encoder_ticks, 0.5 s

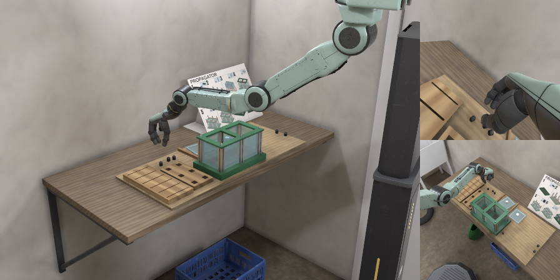R joints 0 45 42 -7 -50 12, 855 -2 989, 0 0 -100, 99 -16 0, 23, tips 20 35 149, 30 77 150, 8 77 150, -13 48 80. Torso joints 825. Base. Camera -345 1640 1913, 46 -79 -41, -86 -50 0
2049,2557,2524,1964,1475,2187,23,20,35,149,30,77,150,8,77,150,-13,48,80,825,0,0,2048

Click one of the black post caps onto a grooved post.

2049,2555,2535,1964,1467,2186,23,20,35,149,31,77,150,8,78,150,-13,48,80,803,0,0,2048
